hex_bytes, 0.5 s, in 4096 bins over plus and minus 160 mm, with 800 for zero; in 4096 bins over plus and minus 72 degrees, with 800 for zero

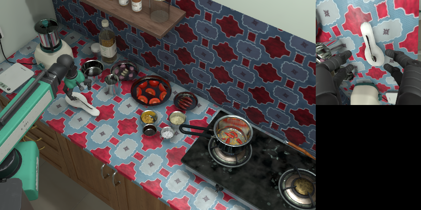R -381 1522 1328, 9 98 19, -79 18 -59, 70, tips 18 -43 145, 18 43 145, -18 43 145, -18 -43 145. Camera 2481, 0 78 63, 100 0 0

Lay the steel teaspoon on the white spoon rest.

done
